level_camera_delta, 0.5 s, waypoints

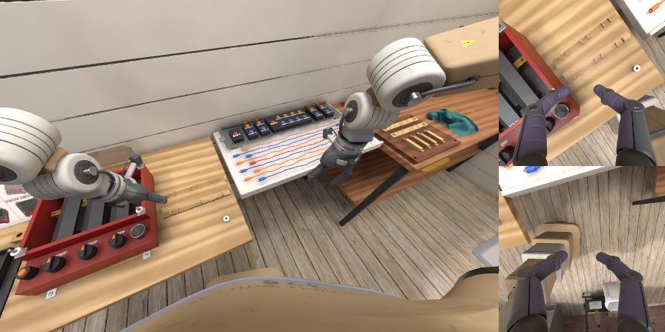R 221 408 272, 0 100 -1, 99 0 14, 45, tips 0 -31 146, 0 30 146. L -278 437 236, 6 94 34, 98 1 -20, 36, tips 0 27 146, 0 -26 147. Base. Camera 1457, 0 77 64, 100 0 0

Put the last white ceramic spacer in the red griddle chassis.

R501500500500500500499t500500500i500500500 L656507505499517500501t500500500i500500500 B500500500
